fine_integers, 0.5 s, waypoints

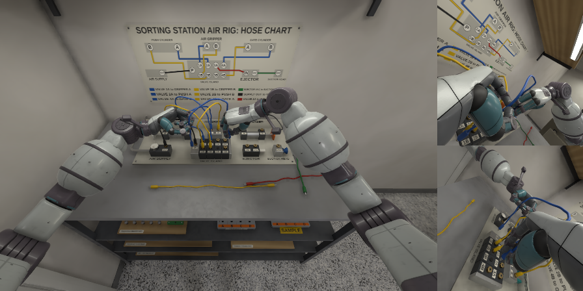R 676 -52 184, 31 17 -94, 9 97 21, 0, tips 19 51 152, 36 70 156, 8 62 152. L 653 103 236, -33 -92 -21, -91 37 -20, 0, tips 24 -45 133, 28 -66 135, 9 -56 78. Base. Head 0 45. Camera 117 0 666, 71 0 -71, 0 -100 0
67624,-5202,18423,1701,28187,2775,0,1864,5085,15221,3567,6997,15562,795,6246,15221,65262,10344,23552,9262,-16584,10171,0,2419,-4453,13329,2769,-6577,13527,865,-5591,7845,0,0,0,-10,7846

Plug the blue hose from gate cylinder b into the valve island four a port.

75645,-4073,12037,1309,28118,2846,0,2428,7101,14454,3152,5565,15002,762,5648,14917,65268,10265,23499,9259,-16584,10164,0,2803,-6838,11986,3255,-4421,12085,866,-5600,7907,10,3,0,-3,7845
